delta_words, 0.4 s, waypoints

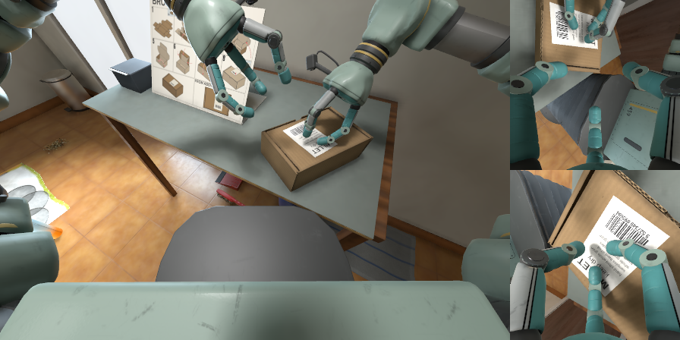R 136 272 306, -47 82 -32, 68 57 46, 32, tips 0 -23 146, 21 12 147, -22 13 147. L 15 164 293, 66 72 -21, 69 -69 -22, 74, tips 0 45 147, 39 -22 147, -39 -23 147. Base. Head 0 54. Camera 386, 0 81 59, 100 0 0

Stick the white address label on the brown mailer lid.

R left 1 down 9 away 2 tipaway 0 close 2t500500500i499499499m503499499 L right 0 tipaway 0 close 1t500500500i501499500m500500500 E499500
